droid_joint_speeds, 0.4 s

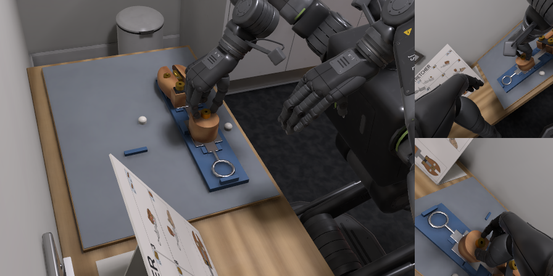R joints 137 37 -97 124 84 -75 75, 451 -66 93, 0 0 -100, 97 25 0, 13, tips 15 27 125, 15 67 125, 6 44 74, -10 40 66, -22 39 59. L joints 139 35 -59 129 109 -114 98, 311 106 208, 0 0 -100, -100 0 0, 96, tips 15 12 123, 21 -106 124, 4 -106 125, -13 -107 122, -28 -104 102. Torso joints 141. Camera 715 605 718, -27 -66 -70, -95 30 9

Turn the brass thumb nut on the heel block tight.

[0.00, 0.00, 0.00, 0.00, 0.00, 0.00, 0.00, 0.92, 0.000, 0.012, 0.000, 0.001, -0.014, 0.000, 0.000, 0.000, 0.000, 0.000, 0.000, 0.000, 0.000, 0.000, 0.000, 0.00, 0.00, 0.00, 0.00, 0.00, 0.00, 0.00, 0.00, 0.000, 0.000, 0.000, 0.000, 0.000, 0.000, 0.000, 0.000, 0.000, 0.000, 0.000, 0.000, 0.000, 0.000, 0.000, 0.000]
